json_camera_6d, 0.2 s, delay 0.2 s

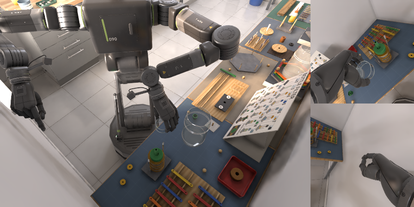R -423 50 704, 7 73 68, 29 64 -71, 0, tips 32 78 95, 29 110 122, 6 40 64, -10 37 59, -22 37 54. L 33 88 819, 2 61 79, -58 -64 50, 58, tips 15 -9 124, 21 -82 125, 4 -82 125, -12 -77 122, -28 -79 110. Base. Camera 893, -2 -61 -79
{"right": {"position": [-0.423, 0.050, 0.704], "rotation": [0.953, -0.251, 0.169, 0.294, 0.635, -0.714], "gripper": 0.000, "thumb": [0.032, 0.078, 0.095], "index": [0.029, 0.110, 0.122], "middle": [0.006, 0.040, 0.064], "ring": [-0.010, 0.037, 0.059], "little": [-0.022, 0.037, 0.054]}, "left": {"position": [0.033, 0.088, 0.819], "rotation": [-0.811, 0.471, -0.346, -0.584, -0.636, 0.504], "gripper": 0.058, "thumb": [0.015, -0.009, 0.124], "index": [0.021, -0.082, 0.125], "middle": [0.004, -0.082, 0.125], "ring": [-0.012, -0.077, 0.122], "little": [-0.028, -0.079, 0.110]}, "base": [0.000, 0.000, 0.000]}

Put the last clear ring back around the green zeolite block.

{"right": {"position": [-0.423, 0.050, 0.704], "rotation": [0.953, -0.252, 0.168, 0.294, 0.636, -0.714], "gripper": 0.000, "thumb": [0.032, 0.078, 0.094], "index": [0.029, 0.110, 0.121], "middle": [0.005, 0.040, 0.065], "ring": [-0.010, 0.038, 0.059], "little": [-0.022, 0.038, 0.055]}, "left": {"position": [0.011, 0.134, 0.741], "rotation": [-0.679, 0.589, -0.439, -0.734, -0.530, 0.425], "gripper": 0.043, "thumb": [0.015, -0.020, 0.124], "index": [0.021, -0.076, 0.125], "middle": [0.004, -0.078, 0.124], "ring": [-0.013, -0.077, 0.122], "little": [-0.028, -0.079, 0.110]}, "base": [0.000, 0.000, 0.000]}
